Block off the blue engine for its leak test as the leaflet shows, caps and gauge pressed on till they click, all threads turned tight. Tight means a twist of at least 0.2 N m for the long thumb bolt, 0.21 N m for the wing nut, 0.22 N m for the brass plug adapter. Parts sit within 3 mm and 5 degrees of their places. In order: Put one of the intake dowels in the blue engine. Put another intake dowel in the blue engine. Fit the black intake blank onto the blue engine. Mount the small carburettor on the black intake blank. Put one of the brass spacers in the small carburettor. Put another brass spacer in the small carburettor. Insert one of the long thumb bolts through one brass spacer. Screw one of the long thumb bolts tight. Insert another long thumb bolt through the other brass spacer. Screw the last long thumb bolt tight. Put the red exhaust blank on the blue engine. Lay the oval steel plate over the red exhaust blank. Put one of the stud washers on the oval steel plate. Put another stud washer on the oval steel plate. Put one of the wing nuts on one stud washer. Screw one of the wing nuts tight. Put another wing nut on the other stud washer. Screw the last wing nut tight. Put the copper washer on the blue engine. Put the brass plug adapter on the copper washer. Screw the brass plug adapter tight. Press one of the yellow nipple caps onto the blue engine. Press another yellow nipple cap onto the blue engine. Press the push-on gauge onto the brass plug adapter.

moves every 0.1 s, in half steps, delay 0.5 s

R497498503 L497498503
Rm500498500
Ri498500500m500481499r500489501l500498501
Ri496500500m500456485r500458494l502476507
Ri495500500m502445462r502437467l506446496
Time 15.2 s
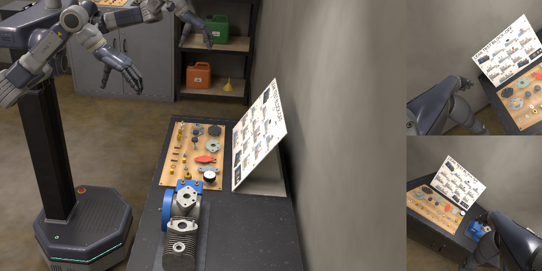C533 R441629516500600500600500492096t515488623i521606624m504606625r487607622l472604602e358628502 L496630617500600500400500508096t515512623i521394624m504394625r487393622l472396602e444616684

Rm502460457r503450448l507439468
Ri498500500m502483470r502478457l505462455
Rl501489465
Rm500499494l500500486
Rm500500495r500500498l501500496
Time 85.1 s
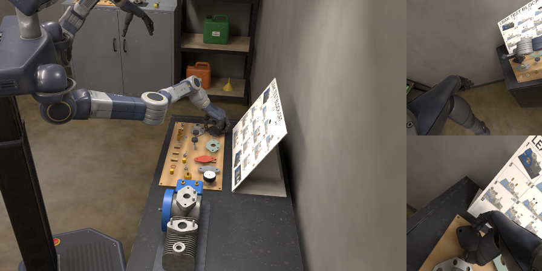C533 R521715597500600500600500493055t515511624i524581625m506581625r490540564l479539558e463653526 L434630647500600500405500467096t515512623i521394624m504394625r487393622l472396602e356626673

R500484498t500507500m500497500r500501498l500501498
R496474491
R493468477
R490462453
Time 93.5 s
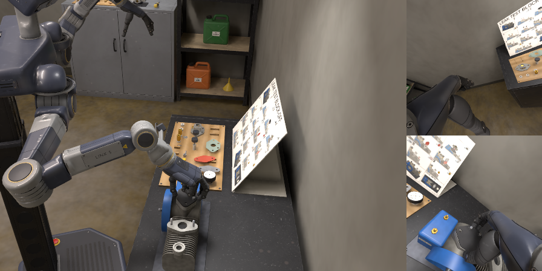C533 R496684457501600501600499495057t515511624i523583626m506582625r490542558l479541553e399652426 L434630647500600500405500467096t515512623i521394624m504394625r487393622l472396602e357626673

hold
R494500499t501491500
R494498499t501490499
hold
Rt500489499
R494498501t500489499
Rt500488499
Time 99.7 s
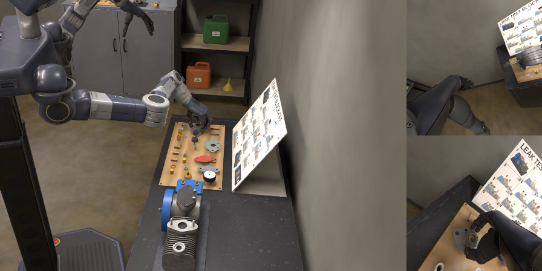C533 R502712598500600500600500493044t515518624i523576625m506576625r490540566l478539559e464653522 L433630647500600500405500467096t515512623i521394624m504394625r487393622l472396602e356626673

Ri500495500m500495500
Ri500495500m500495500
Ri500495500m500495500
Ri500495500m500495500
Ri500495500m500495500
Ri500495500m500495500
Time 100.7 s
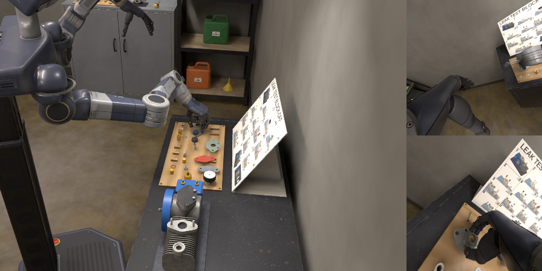C533 R502712598500600500600500493034t515517625i523566625m506566625r490540566l478539559e464653522 L434630647500600500405500467096t515512623i521394624m504394625r487393622l472396602e356626673

Ri499493498r500500497
Rt501517497i499491498m499491497r500500497l501501498
Rl501501498
Rt501517496r500500497l500500498
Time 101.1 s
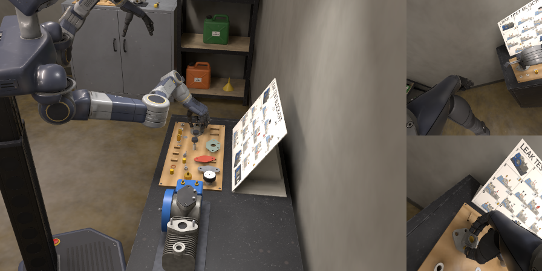C533 R502711598500600500600500493029t515520624i524564625m506564625r490540565l478539559e464653522 L434630647500600500405500467096t515512623i521394624m504394625r487393622l472396602e356626673

Rl500500498
R497496497t501518496r500501497l500500498
R497486497
R498458490m500492497r500501498l500501498e507476494
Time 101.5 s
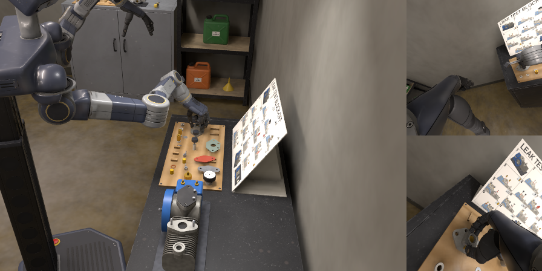C533 R502711598500600500600500493027t515522624i523563625m506563625r490540561l479540555e464653522 L434630647500600500405500467096t515512623i521394624m504394625r487393622l472396602e356626673

R499424478e513462483
R497406458e517460464
R495410438r499501499l500501499e518460443
R495424421e517464425
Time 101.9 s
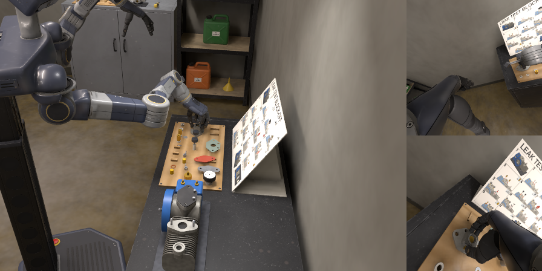C533 R502711598500600500600500493027t515521624i523563625m506563625r490540558l479540553e464653521 L434630647500600500405500467096t515512623i521394624m504394625r487393622l472396602e357626673

R497434409
R495444403t502518496r500502499
R495452399
R494458397e492486408
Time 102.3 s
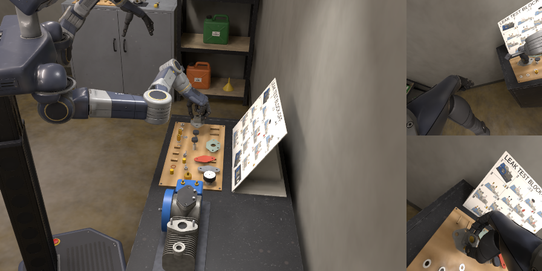C533 R502695592501600500600499493027t515521624i523563625m506563625r490541557l478541551e467646516 L434630648500600500405500467096t515512623i521394624m504394625r487393622l472396602e356626673

R494464395e486484405
R493468393e479488402
R493472393e469494404
R493474393e463496406
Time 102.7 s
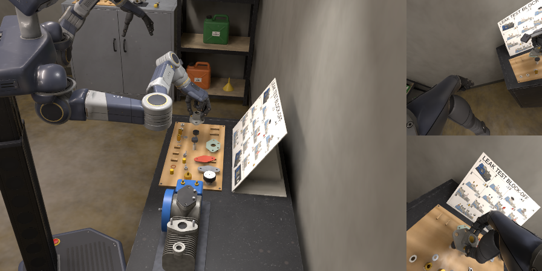C533 R501682573501600500600499493027t515521624i523563625m506563625r490543556l478542551e469640498 L434630647500600500405500467096t515512623i521394624m504394625r487393622l472396602e356626673

R493478391e453500406
R493480391
R493482393
R493486393
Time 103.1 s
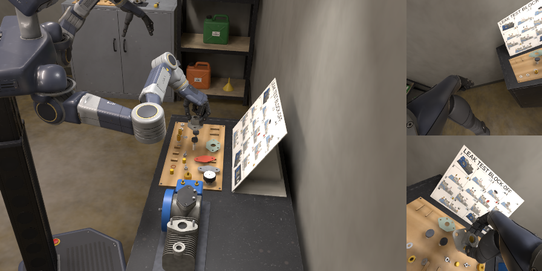C533 R500675550501600500600499493027t515521624i523563625m506563625r490543556l478542550e466637477 L434630647500600500405500467096t515512623i521394624m504394625r487393622l472396602e356626673

R495488391e427512426
R495490391e422508433
R493490391e420516442
R493492391e417522448
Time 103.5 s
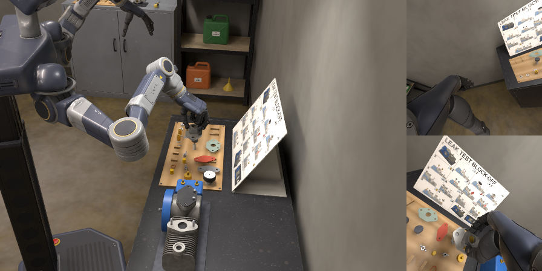C533 R499670527501600500600499493027t515521624i523563625m506563625r490543556l478542550e456638456 L434630647500600500405500467096t515512623i521394624m504394625r487393622l472396602e356626673

R493496391e417524457
R493498391e421522468
R493502393e425520473
R493508393e428524481
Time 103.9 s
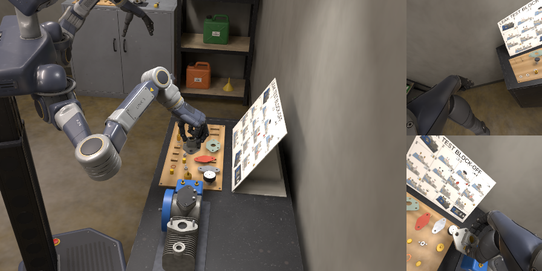C533 R498668503500600500600500493027t515521624i523563625m506563625r490543556l478542550e439641439 L434630647500600500405500467096t515512623i521394624m504394625r487393622l472396602e356626673

R493512393e436526487
R493516411e447524493
R494520444
R496516474
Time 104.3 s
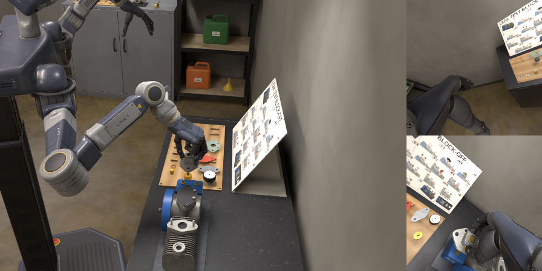C533 R497667479500600500600500493027t515521624i523563625m506563625r490543556l478542550e421646429 L434629647500600500405500467096t515512623i521394624m504394625r487393622l472396602e357626673

hold
hold
hold
R498498500
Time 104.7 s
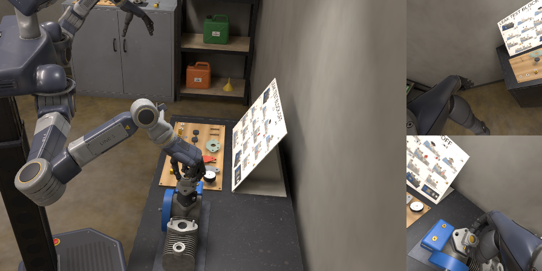C533 R495671459500600500600500493027t515521624i523563625m506563625r490543556l478542550e407651426 L434629647500600500405500467096t515512623i521394624m504394625r487393622l472396602e357626673

R500502500t503518496i499492497
R500508500500502502500
R500512502503502503500
R500510500503504503500
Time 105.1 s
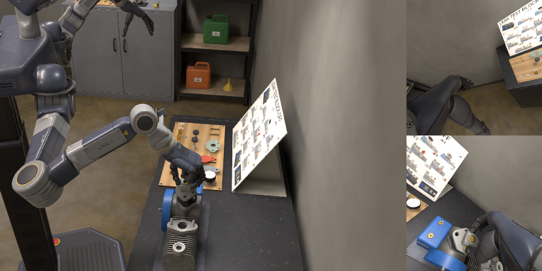C533 R495673457500600500600500493027t515521624i523563625m506563625r490543556l478542550e405653426 L434630647500600500405500467096t515512623i521394624m504394625r487393622l472396602e357626673

hold
hold
R498498500
hold
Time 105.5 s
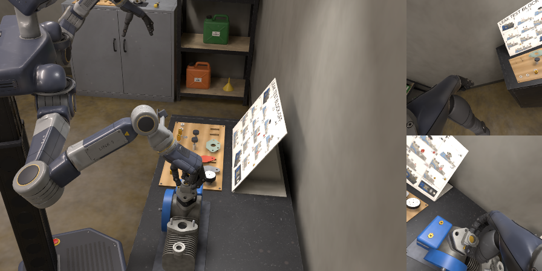C533 R496674457499600500600501492027t516521624i523563625m506563625r490543556l478542550e405653427 L434630647500600500405500467096t515512623i521394624m504394625r487393622l472396602e357626673

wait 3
R496498501
hold
R496498501
hold
hold
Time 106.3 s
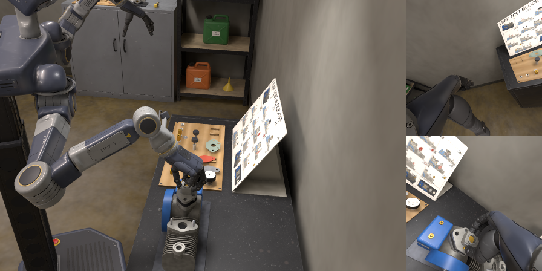C533 R496675457498600501600502491027t516521624i523563625m506563625r490543556l478542550e406654427 L434630647500600500405500467096t515512623i521394624m504394625r487393622l472396602e357626673

R498498500
R498500500500498500500
R500502500498496502500
R500502500
R498502502
R496502501t501518496m500493498
R496502501
R498502500
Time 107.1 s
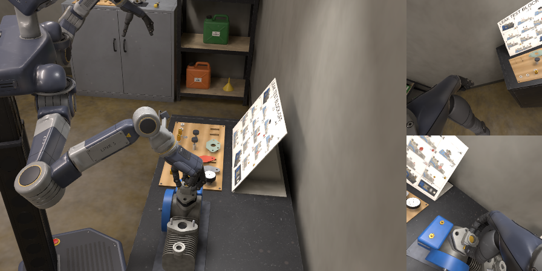C533 R496675457498600501600502491027t516521624i523563625m506563625r490543556l478542550e406654427 L434630647500600500405500467096t515512623i521394624m504394625r487393622l472396602e357626673

R498504500
R498504500
R496502501
R496502501
